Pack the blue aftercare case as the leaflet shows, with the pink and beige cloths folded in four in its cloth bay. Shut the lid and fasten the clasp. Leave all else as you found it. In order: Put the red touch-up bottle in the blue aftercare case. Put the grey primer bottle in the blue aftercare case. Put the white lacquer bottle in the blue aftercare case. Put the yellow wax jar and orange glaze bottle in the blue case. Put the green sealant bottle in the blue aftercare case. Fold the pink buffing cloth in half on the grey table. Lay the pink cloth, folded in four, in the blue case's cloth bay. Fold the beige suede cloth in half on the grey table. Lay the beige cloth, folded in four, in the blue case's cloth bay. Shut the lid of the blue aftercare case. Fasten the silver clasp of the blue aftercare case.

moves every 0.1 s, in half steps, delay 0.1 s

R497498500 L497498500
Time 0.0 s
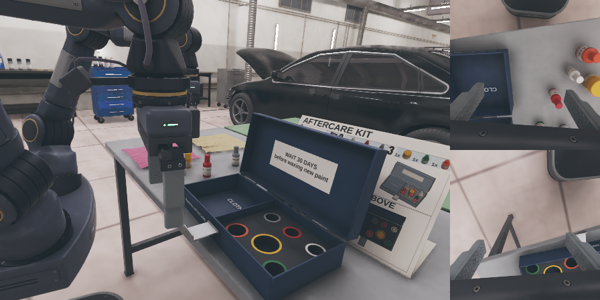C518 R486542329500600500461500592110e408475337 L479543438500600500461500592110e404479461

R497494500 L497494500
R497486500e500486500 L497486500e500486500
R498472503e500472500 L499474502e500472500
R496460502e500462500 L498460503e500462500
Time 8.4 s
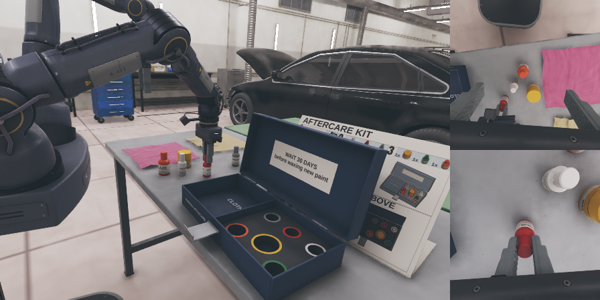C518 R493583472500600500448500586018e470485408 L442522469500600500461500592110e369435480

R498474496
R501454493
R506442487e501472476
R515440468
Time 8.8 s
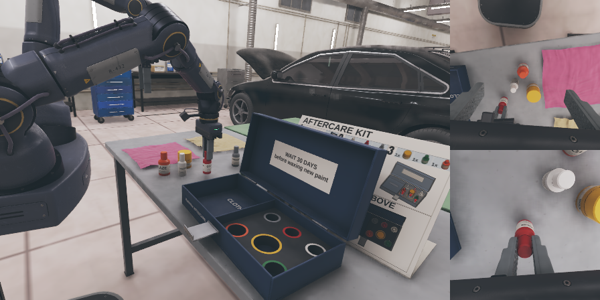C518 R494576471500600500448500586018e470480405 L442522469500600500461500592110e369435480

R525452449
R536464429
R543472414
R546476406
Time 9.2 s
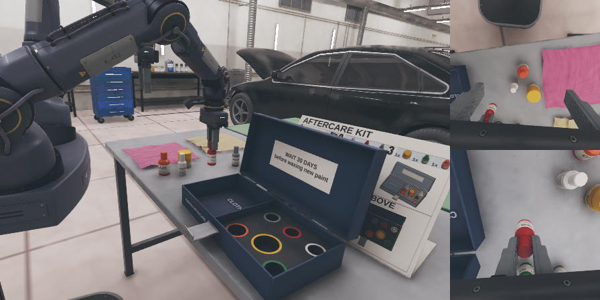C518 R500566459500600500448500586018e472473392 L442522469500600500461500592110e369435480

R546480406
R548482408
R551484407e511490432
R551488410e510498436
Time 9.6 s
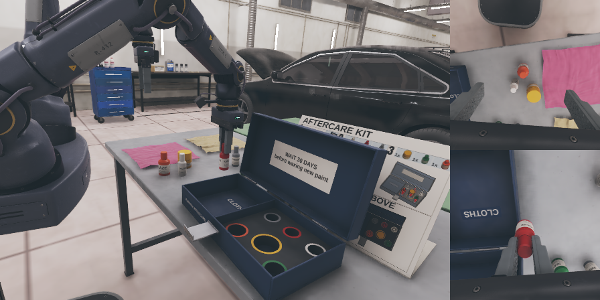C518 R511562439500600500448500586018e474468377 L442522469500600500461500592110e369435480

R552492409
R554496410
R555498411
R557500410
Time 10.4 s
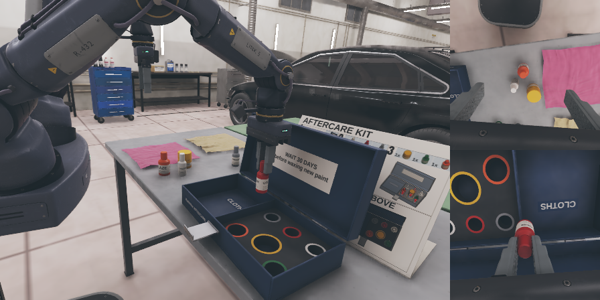C518 R535561400500600500448500586018e478472357 L442522469500600500461500592110e369436480

R552504416e514530463
R542514431e515532471
R530524450
R519532469
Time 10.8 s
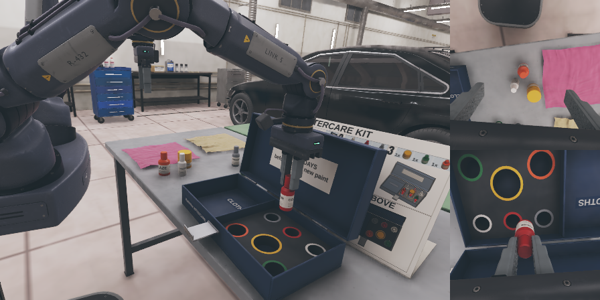C518 R546564383500600500448500586018e481478351 L442522469500600500461500592110e369435480

R508538486
R501532496
R498518499501500498500
R497508500
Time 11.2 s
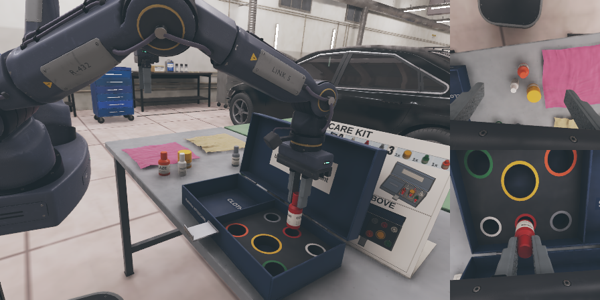C518 R548571380500600500448500586018e482482350 L442522469500600500461500592110e369435480

hold
hold
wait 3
R498496503
R496496505
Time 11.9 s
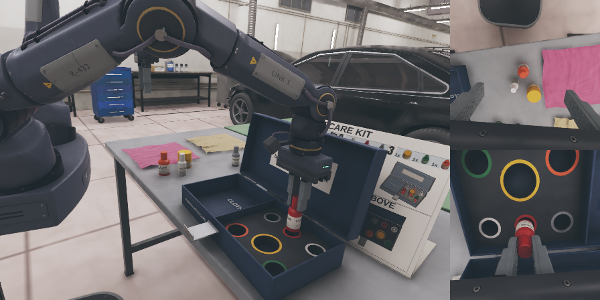C518 R548572380500600500448500586018e482482350 L442522469500600500461500592110e369435480

hold
R497498500
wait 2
R498502499
R498508499
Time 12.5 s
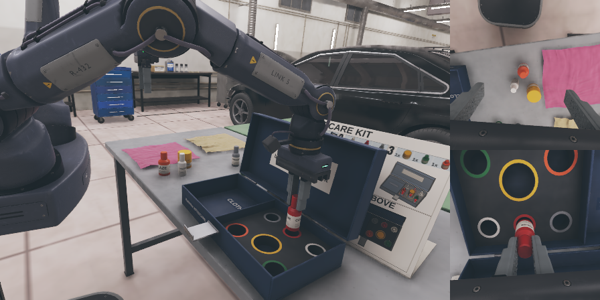C518 R548572380500600500448500586018e482482350 L442522469500600500461500592110e369435480

R498520499
R497528500
R497528500
R497526500
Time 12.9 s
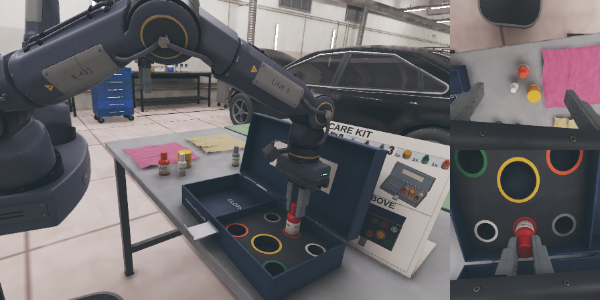C518 R548578380500600500448500586018e484484350 L442522469500600500461500592110e369435480

R498520499
R498510499
hold
hold
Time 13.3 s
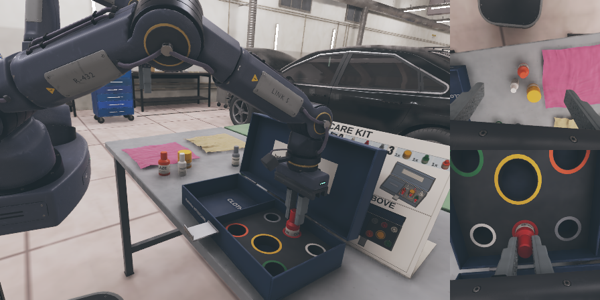C518 R548581380500600500448500586018e484486351 L442522469500600500461500592110e369435480

R497498500
hold
R497498500500500500514
hold
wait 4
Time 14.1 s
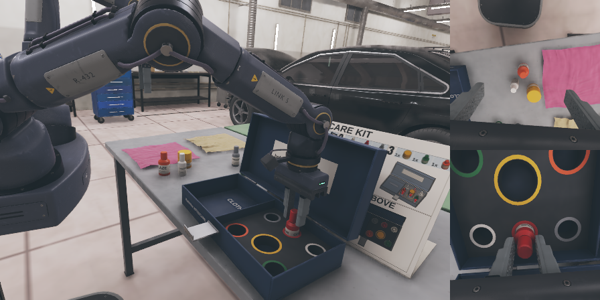C518 R548581380500600500448500586032e484486351 L442522469500600500461500592110e369435480

hold
hold
R498488499 L511508506501504496460
R498474499 L527518514500508490460
R489458494 L550534527501512483460
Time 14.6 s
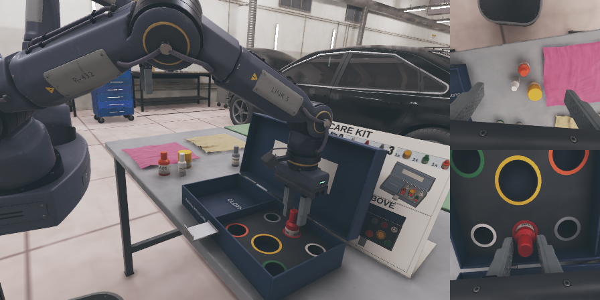C518 R548579380500600500448500586032e484485350 L445524470503600500464501593104e371435480

R478448485 L571548539501516476460
R460446470 L588558547502522471460
R441450456 L597564552503526467471
R424458442 L600564551503526464500
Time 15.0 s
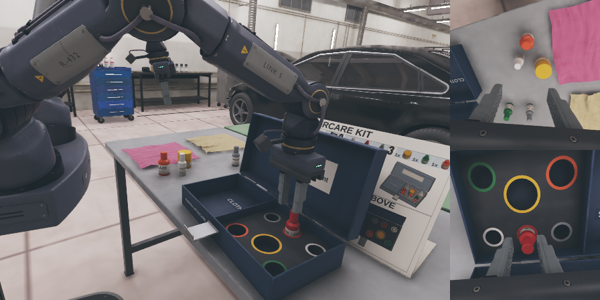C518 R540568374501600500448500586032e476473344 L464537480523597499480506598047e383437481

R411466435e437438445 L598564550503526464500
R405468430 L601566552503526464500
R407468431 L601564552503526464500
R415472437 L601564552503526464500
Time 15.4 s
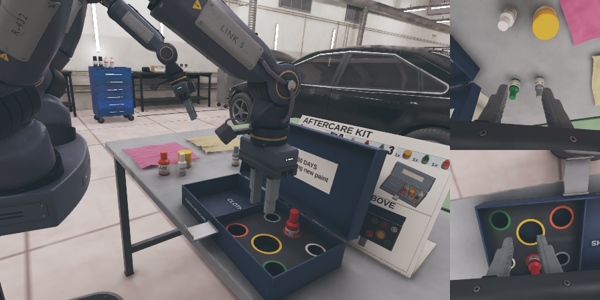C518 R521561359501600500448500586032e460458333 L485551490546589494501506600047e399447491

R427476447 L598562550503526464500
R447482463 L591556547503524467500
R464488474 L582550542502520471500
R482494488 L559536532500514477500
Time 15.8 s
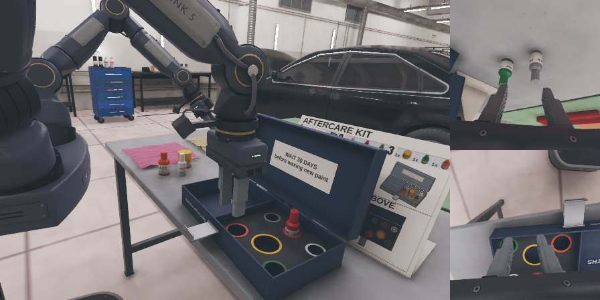C518 R509557351501600500448500586032e449451330 L505564500563576486520502598047e408469512

L535520520500510484500
L517508511
R498498499
L500498500501500498500
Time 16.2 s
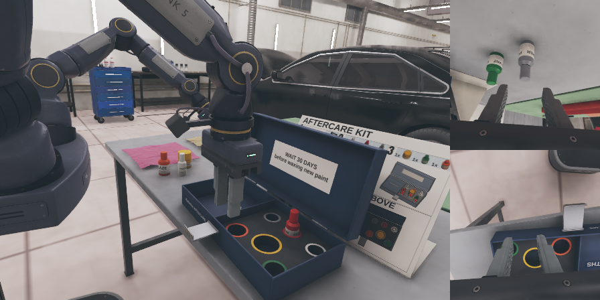C518 R508557350500600500448500586032e448451330 L510567503567572483524500597047e408477518

L498498499
hold
L498500499
L504504498
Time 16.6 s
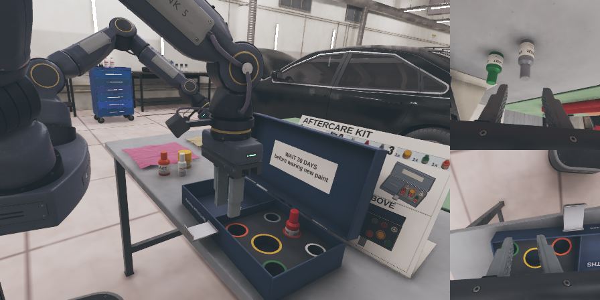C518 R508557350500600500448500586032e449451330 L511567503568572483524500597047e408477518

L510510497
L518518494
L526526493
L530532491
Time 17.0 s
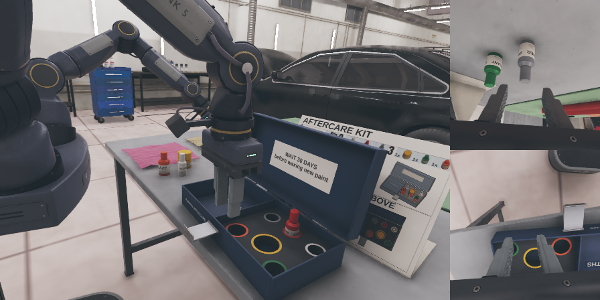C518 R508557350500600500448500586032e449451330 L515571502567572483524500597047e413481517

L533536491
L529530492
L522524495
L517516495
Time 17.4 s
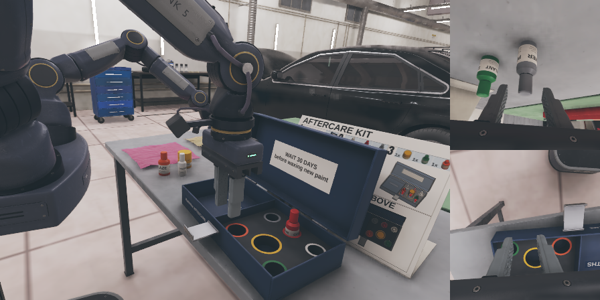C518 R508557350500600500448500586032e449451330 L522578500567572483524500597047e419488516

L510510497
L503504500
hold
hold
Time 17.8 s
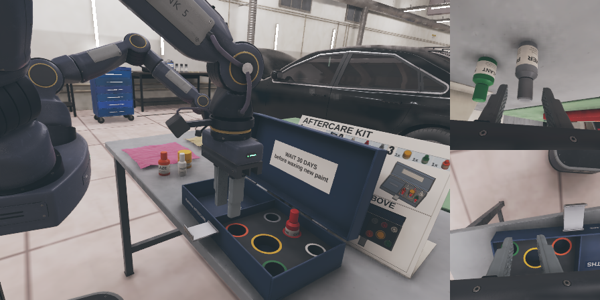C518 R508557350500600500448500586032e448451330 L523580500567572483524500597047e421490515

L497498500500500500460
L497498500500500500460
L497498500500500500460
hold
L498498499500500500460
L498498499500500500470
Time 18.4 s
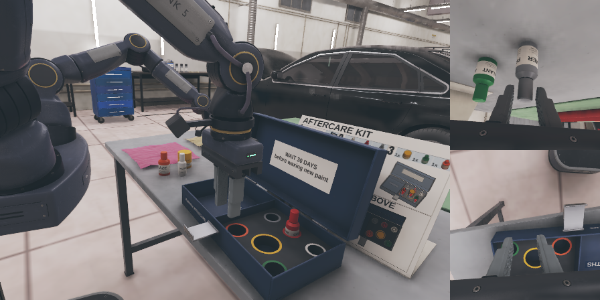C518 R508557350500600500448500586032e448451330 L523580500567572483524500597018e421490515

hold
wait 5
L498498503
hold
hold
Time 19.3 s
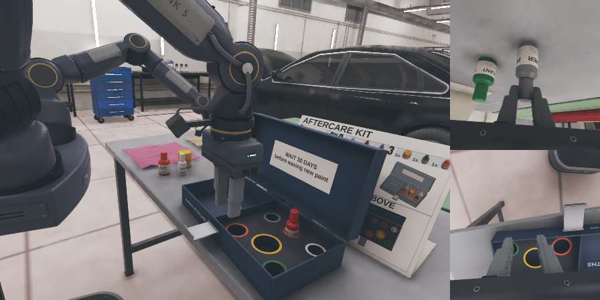C518 R508557350500600500448500586032e448451330 L523580500567572483524500597017e421490515

hold
L498484499
L497470498
L495452491
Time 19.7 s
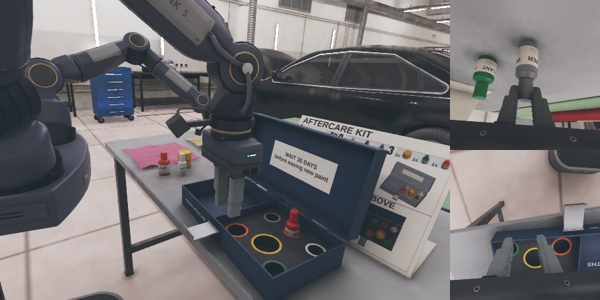C518 R508557350500600500448500586032e448451330 L523577500567572483524500597017e420488515

L492438481
L485442458
L480456435
L473470415
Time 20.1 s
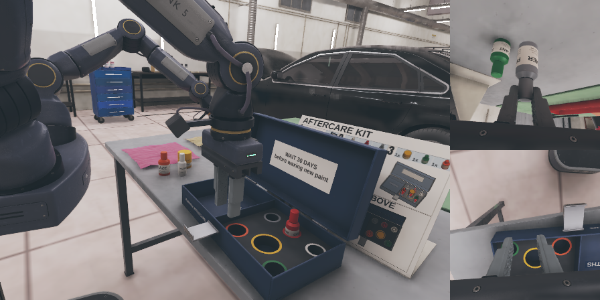C518 R508557350500600500448500586032e448451330 L520565491567572483524500597017e419475508

L469482401
L466486391
L465486393
L465486393
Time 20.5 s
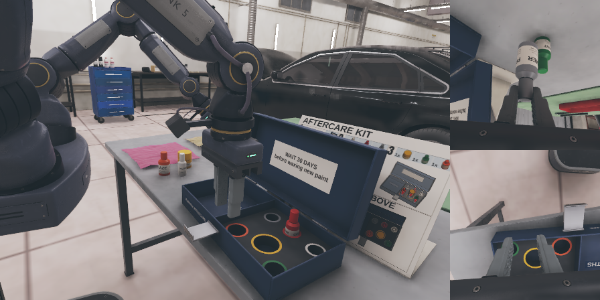C518 R508557350500600500448500586032e449451330 L513562468568572483524500597017e422463492

L469486394
L483488397
L498490396
L520492401
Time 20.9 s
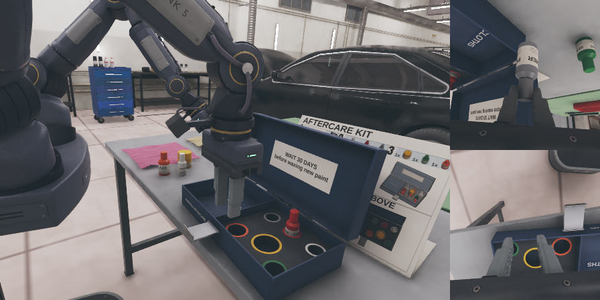C518 R508557350500600500448500586032e449451330 L510560446567572483524500597017e424456470

L539494403
L552494406
L557494410
L559494409
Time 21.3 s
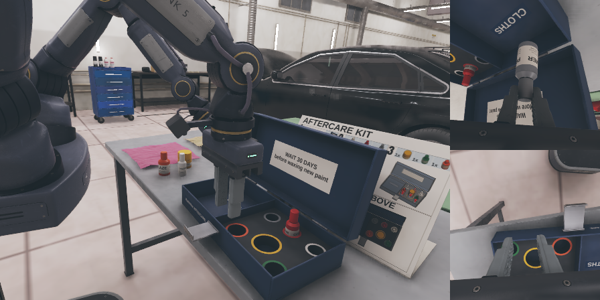C518 R508557350500600500448500586032e449451330 L521559425567572483524500597017e429459448

L561496408
L559496409
L557498412
L549506422
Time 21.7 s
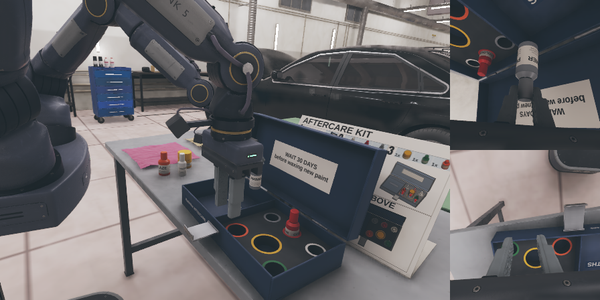C518 R508557350500600500448500586032e449451330 L535559404567572483524500597017e433470428

L539518439
L523530465
L509538482498500499500
L502532494
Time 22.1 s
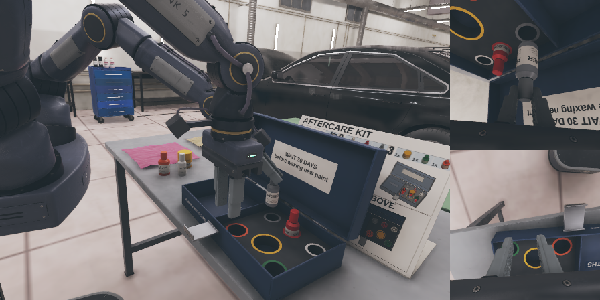C518 R508557350500600500448500586032e449451330 L541565395567572483524500597017e436481421

L498522499
L498510503
hold
hold
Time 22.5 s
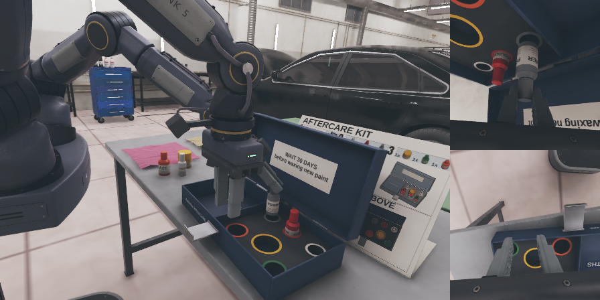C518 R508557350500600500448500586032e449451330 L541568395567572483524500597017e437484421

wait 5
L498502503
L499508502
L499520502
L499528502
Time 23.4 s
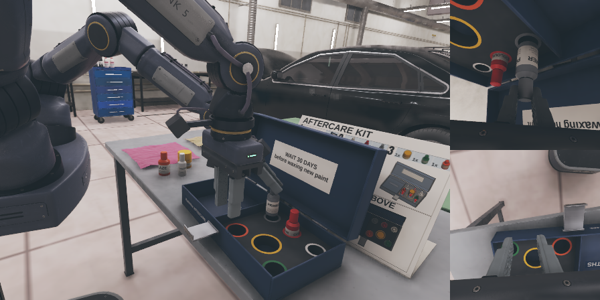C518 R508557350500600500448500586032e449451330 L541570395568572483524500597017e438485421

L498530503
L496528502
L496520502
L496512502
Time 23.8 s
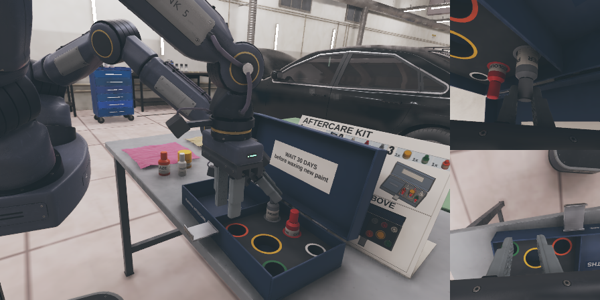C518 R508557350500600500448500586032e449451330 L541577395568572483524500597017e439489421

hold
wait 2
L496498502500500500515
hold
hold
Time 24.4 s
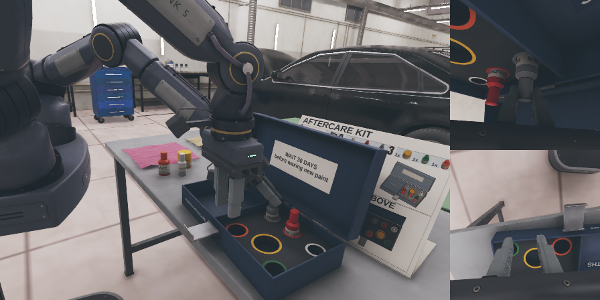C518 R508557350500600500448500586032e449451330 L541578395568571483524500597017e440490421

hold
hold
hold
hold
hold
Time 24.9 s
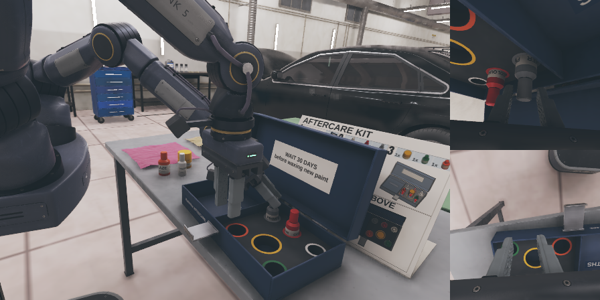C518 R508557350500600500448500586032e449451330 L541578395568572483524500597032e439490421

L499486502
L496472502
L485458509502500501500
L471452520502500504500
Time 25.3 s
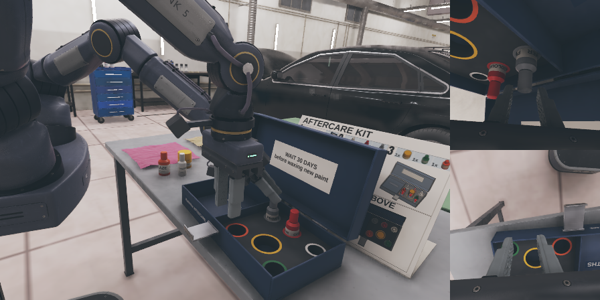C518 R508557350500600500448500586032e449451330 L540573396567572483524500597032e438485421

L449454539501500508500
L428468555503500512500
L411480570503500515500
R498498503500500500515 L399488576505500517500
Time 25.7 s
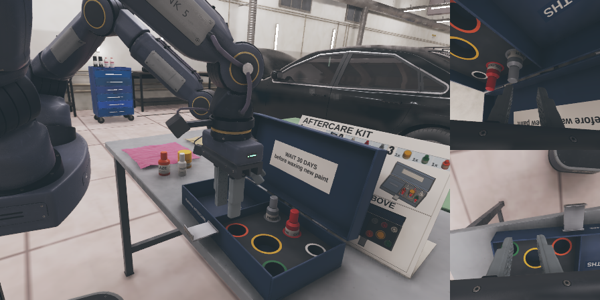C518 R508557350500600500448500586032e449451330 L526566406561577484524500597032e432469429

R493500515 L395492580505500519500
R486500530 L394492582505500519500
R478502559500500497500 L393492583505500519500
R471502584501500496500 L395494577505500519500
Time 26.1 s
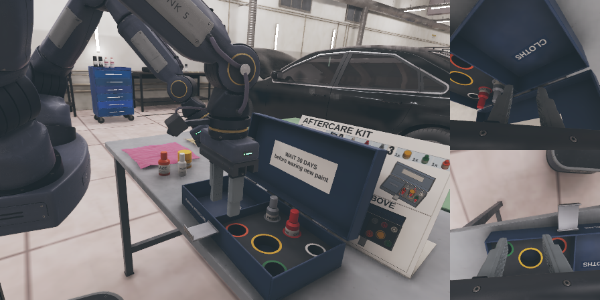C518 R506558357501600500448500586047e449450332 L504564423550585487524500597032e423455442

R462504605504500495500 L394494582505500519500
R459506616504502495500 L394492582505500519500
R458506620502500494500e523502536 L395492580505498519500e451462543
R457506624502500494500 L394492582505500519500e448466540
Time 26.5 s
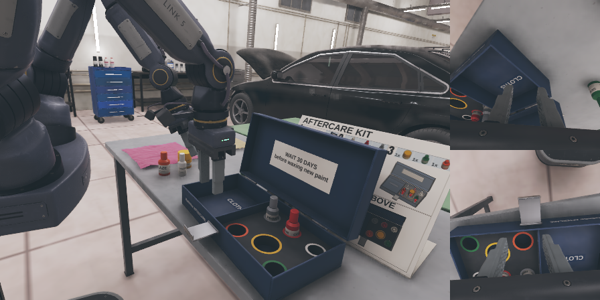C518 R498559381504600502449500586047e452449339 L481562441538592491524500597032e413445453

R458506620505500494500 L395492580505500519500e445470543
R457506622505500494500 L394492582505500519500e444474545
R458504620504500495500 L395492580506500518500
R459506623504500495500 L392492581505500519500
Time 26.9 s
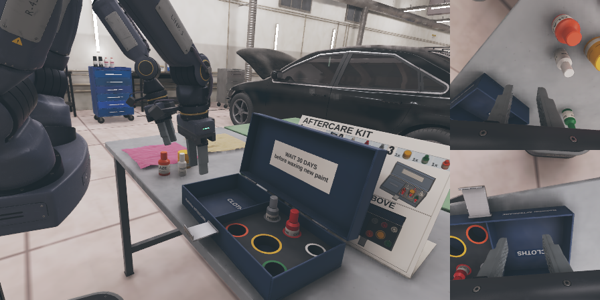C518 R489561408509600505448500586047e458450353 L459560458525597494525500597032e399439463

R459506619504502495500 L397492579505500519500
R457506622504502495500 L394492582505498519500
R459506619504500495500 L397492579506498518500
R459506619505500494500 L397490579506500518500
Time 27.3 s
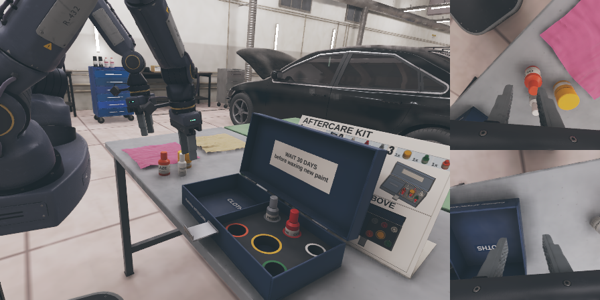C518 R480562435512599507449500586047e461453373 L436559475512599497524500597032e385435471

R459506619505500494500e501524592 L405490575505500517500
R459506616504500495500 L418492565503500515500
R463506608504500495500 L438494545504500511500
R468504595504500495500 L461496530504500508500
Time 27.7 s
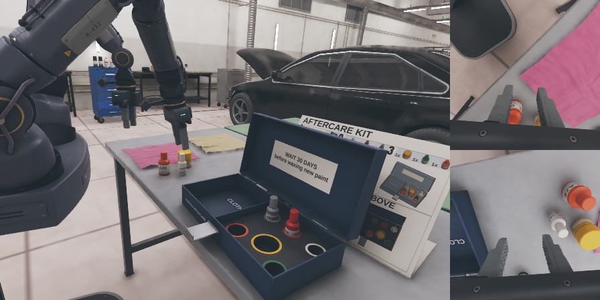C518 R472564461516598509449501586047e460459393 L418557489502600499524501597032e372435477

R476502568 L480498515
R485502542
R492500519 L498498499
R498498503501500498500
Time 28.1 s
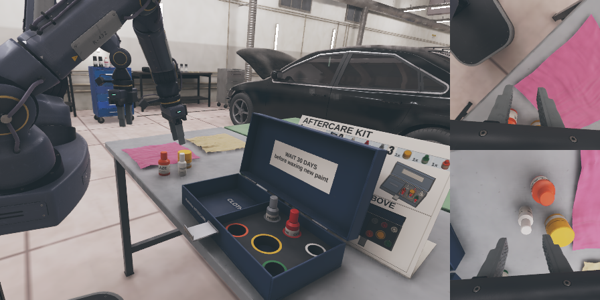C518 R468565472517598510449500586047e458462402 L416557491500600500525500597032e371435478

hold
hold
hold
hold
R499500494 L501498496
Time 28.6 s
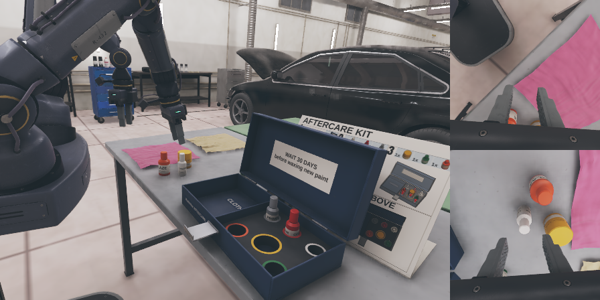C518 R468565472518598510449500586047e457462402 L416557491500600500524500597032e371435478

L501498493
hold
R500498497
L498500499
hold
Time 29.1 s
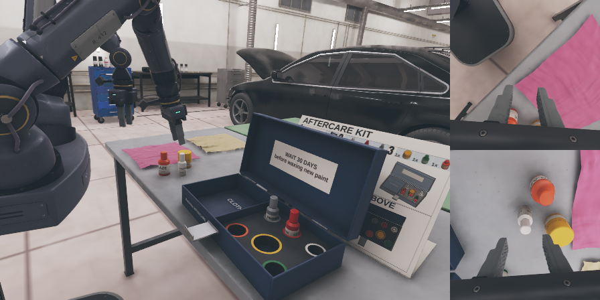C518 R468565471518598510449500586047e457462402 L416557490500600500524500597032e372435478

R498502499
R500508500
R503518500
R504530501
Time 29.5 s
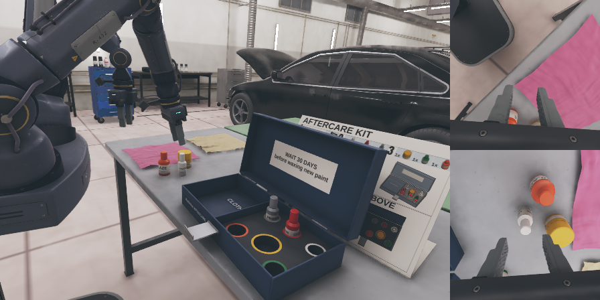C518 R469566472518598510449500586047e458463403 L416557490500600500524500597032e372435478

R506540499
R506546502501498498500e515530517
R508544503e515530517
R506538502502500501500
